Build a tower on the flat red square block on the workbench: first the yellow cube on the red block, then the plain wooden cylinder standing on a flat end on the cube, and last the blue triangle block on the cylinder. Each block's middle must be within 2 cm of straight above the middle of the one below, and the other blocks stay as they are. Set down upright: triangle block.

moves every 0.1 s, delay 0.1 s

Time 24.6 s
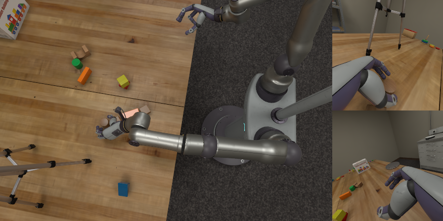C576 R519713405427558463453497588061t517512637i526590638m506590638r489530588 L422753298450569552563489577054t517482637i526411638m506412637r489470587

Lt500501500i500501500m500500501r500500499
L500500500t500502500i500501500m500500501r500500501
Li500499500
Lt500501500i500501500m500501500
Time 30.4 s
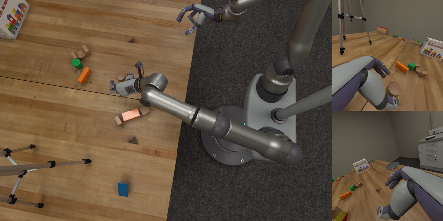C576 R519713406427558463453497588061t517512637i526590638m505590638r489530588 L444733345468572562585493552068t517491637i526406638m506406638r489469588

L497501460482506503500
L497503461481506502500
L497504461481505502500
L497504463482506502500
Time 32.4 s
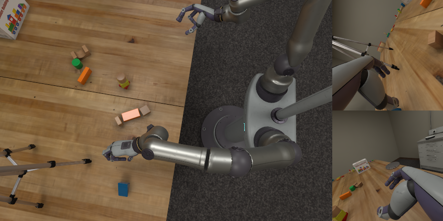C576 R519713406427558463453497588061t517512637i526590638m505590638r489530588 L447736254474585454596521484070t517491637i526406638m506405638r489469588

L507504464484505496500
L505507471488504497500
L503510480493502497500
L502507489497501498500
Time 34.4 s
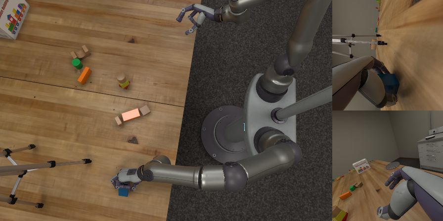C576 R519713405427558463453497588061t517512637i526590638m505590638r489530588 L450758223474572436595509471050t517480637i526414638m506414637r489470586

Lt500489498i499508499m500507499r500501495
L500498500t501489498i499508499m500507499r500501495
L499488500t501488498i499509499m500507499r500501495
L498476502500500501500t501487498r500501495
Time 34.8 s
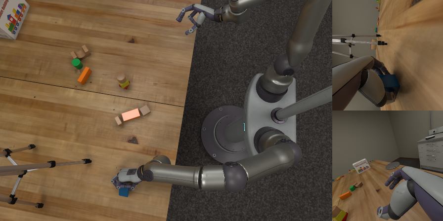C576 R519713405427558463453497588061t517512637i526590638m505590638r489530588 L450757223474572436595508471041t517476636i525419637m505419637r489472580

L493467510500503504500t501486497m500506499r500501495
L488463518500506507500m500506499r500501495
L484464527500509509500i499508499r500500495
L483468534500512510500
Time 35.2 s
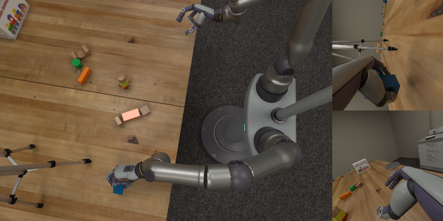C576 R519713405427558463453497588061t517512637i526590638m505590638r489530588 L445743229465570437593515465041t517476636i525419637m506419637r489473574

L483473538500513510500
L484477541501514510500
L487481544501514509500
L490483545501514507500
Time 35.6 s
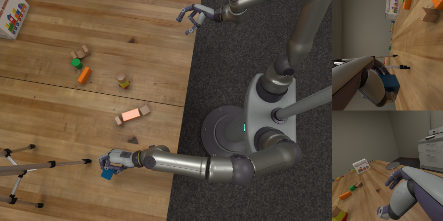C576 R519713405427558463453497588061t517512637i526590638m505590638r489530588 L437731247444564447581529448041t517476636i525419638m506419637r489472571

L492485547501515506500
L493485546501516506500
L495487546502515505500
L497489543502514504500
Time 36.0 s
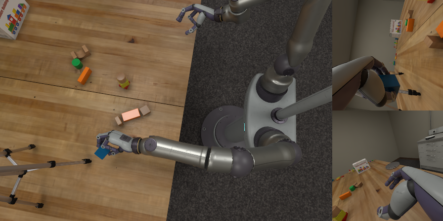C576 R519713405427558463453497588061t517512637i526590638m506590638r489530588 L433724268428558463564536432040t517476636i525419638m506419637r489472571

L498491538501513503500
L499492532500511502500
L500493530500509502500
L501493534500510502500
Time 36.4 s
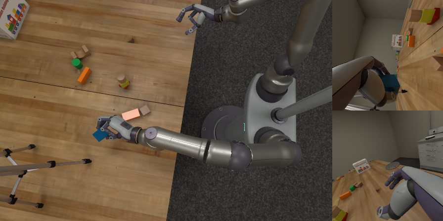C576 R519713405427558463453497588061t517512637i526590638m505590638r489530588 L433721284421556477550539422040t517476636i525419638m505419637r489472571

L502493541500513501500
L504494549500515500500
L506495550499516499500
L509497548497515498500
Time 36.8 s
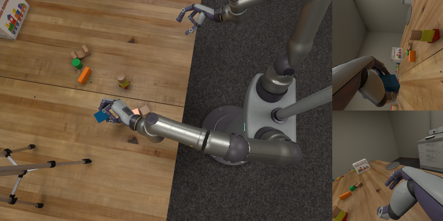C576 R519713405427558463453497588061t517512637i526590638m506590638r489530588 L434718304417556493533539414040t517476636i525419638m505419637r489472571

L511498549496514497500
L511499546496513497500
L511501540496511497500
L512502536495510496500
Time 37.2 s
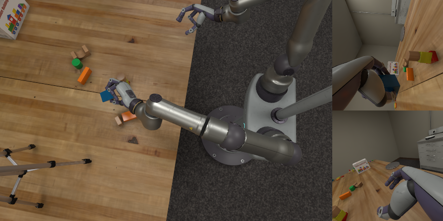C576 R519713405427558463453497588061t517512637i526590638m506590638r489530588 L439718325420559507516533407040t517476636i525419638m505419637r489472571

L512502533494509496500
L511503529494507496500
L511504526494506496500
L511504526493505496500
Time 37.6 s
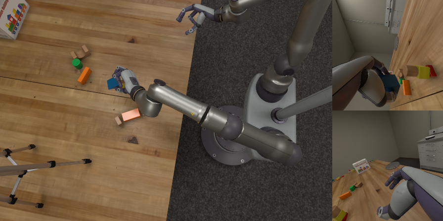C576 R519713405427558463453497588061t517512637i526590638m505590638r489530588 L444719339425565511505523403040t517476636i525419638m505419637r489472571

L513505526492504496500
L512505522492502496500
L509503515493500497500
L505503509495500498500
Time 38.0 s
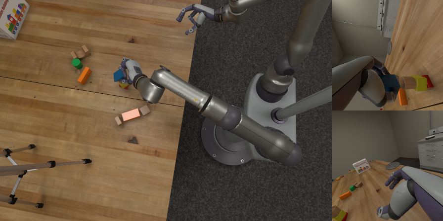C576 R519713405427558463453497588061t517512637i526590638m505590638r489530588 L449722349430571507502512401041t517476636i525419638m505419637r489472571

L502501503
Lt500486498m500507498r500500499
hold
hold
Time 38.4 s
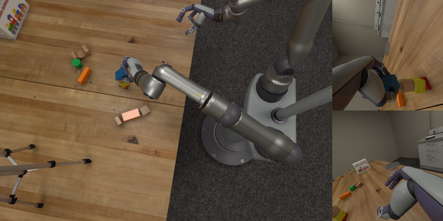C576 R519713405427558463453497588061t517512637i526590638m505590638r489530588 L450722350430572505502509400041t517476637i525419638m506419637r489472571

L499500501500499500500
L497501502500498500500
L496503503500497500500
L496503503500497500500
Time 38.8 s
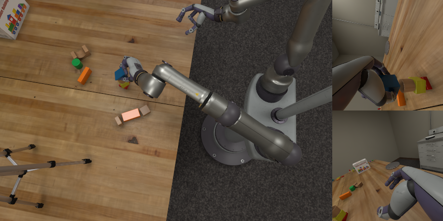C576 R519713405427558463453497588061t517512637i526590638m505590638r489530588 L449723350430572504504509400041t517476637i525419638m506419637r489472570

L496503503500497500500
L496503503500497500500
L496503502500497500500
L496503502500497500500
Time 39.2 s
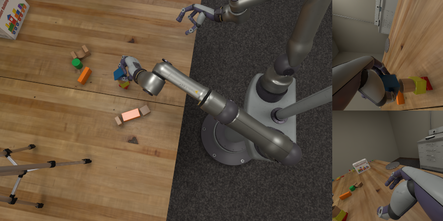C576 R519713405427558463453497588061t517512637i526590638m506590638r489530588 L448724352430572500508509401040t517476637i525419638m505419637r489472570

L497505502500497500500
L497505502
L497504502500498501500
L497505502
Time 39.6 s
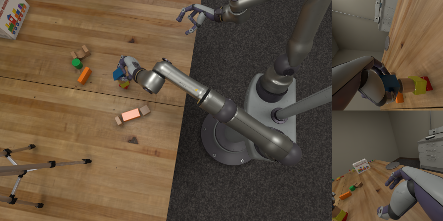C576 R519713405427558463453497588061t517512637i526590638m506590638r489530588 L446726352430572498512509401040t517476637i525419638m505419637r489472570

L498504502500498500500
L498506501
L499504501
L499504500
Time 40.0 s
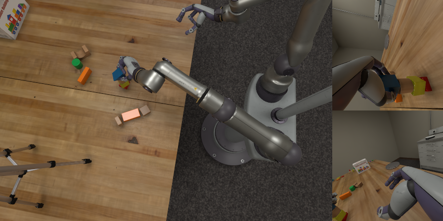C576 R519713405427558463453497588061t517512637i526590638m505590638r489530588 L446728353430572496514509401040t517476637i525419638m505419637r489472570

L500504500
L500504499
L500503500t500492499i500504500m500504499
L500502500t500499500i500501500m500501500
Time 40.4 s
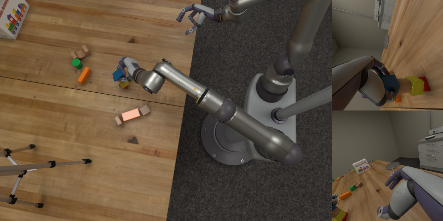C576 R519713405427558463453497588061t517512637i526590638m506590638r489530588 L445730353430572496514509401041t516476637i525419638m506419637r489472570

Lt500501500i500499500m500499500
L500502500t501501500i500498500m500498500
Lt501502500i500498500m500498500
Lt501502500i500497500m500497500
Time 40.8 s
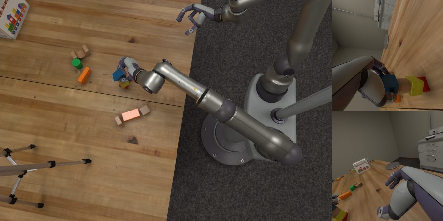C576 R519713405427558463453497588061t517512637i526590638m505590638r489530588 L446730353430572496514509401045t516478637i525417638m506417638r489472570

Lt500509500i501492500m500492500r500500506
Lt500510500r500499510
Lt500507500r500499510
Lr500498510
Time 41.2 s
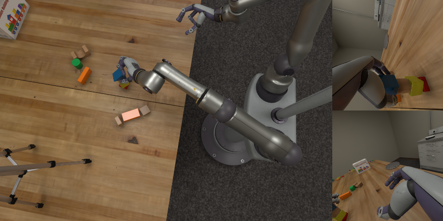C576 R519713405427558463453497588061t517512637i526590638m506590638r489530588 L445730353430572496514509401060t517487637i526410638m506410638r489472578

Lr500498508
Lr500498506
hold
hold
L507488502t500505500i500495500m500495500r500500501
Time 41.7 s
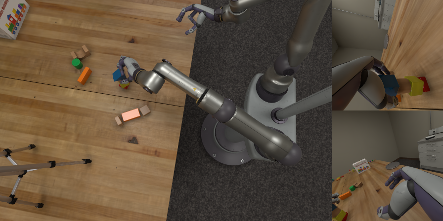C576 R519713405427558463453497588061t517512637i526590638m505590638r489530588 L445730353430572496514509401063t517488637i526409638m506409638r489470587

L516475504t500503500i500497500m500497500
L528467505t500506500i501494500m500494500
L537468506t500503500i500497500m500497500
L543469505t500506500i501494500m500494500
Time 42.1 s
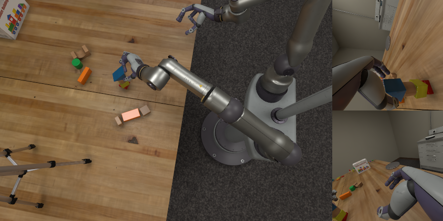C576 R519713405427558463453497588061t517512637i526590638m505590638r489530588 L452722354430572496514509401070t517492637i526405638m506405638r489470588

L544476505t500503500i500497500m500497500
L538483504t500505500i500495500m500495500
L530488504
L516495501
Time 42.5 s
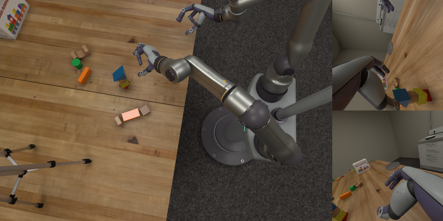C576 R519713405427558463453497588061t517512637i526590638m506590638r489530588 L470710356430571496514509401081t517497637i527400638m505400638r489470588

hold
hold
hold
hold
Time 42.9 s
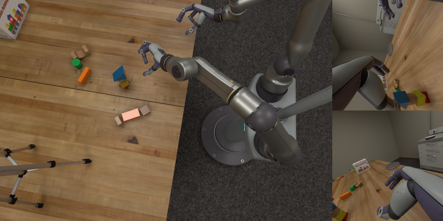C576 R519713405427558463453497588061t517512637i526590638m506590638r489530588 L474709357430572496514509401085t517499637i527398638m505398638r489470588

hold
hold
hold
hold
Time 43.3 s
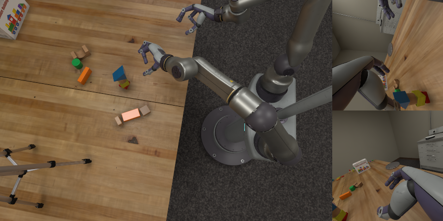C576 R519713405427558463453497588061t517512637i526590638m506590638r489530588 L474709357430572496514508401085t517499637i527398638m506398638r489470588

hold
hold
hold
hold
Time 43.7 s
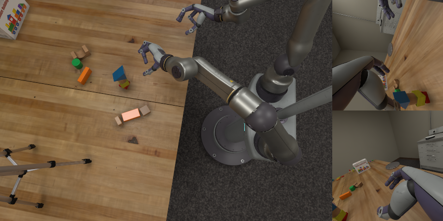C576 R519713405427558463453497588061t517512637i526590638m506590638r489530588 L474709357430572496514508401085t517499637i527398638m505398638r489470588

done
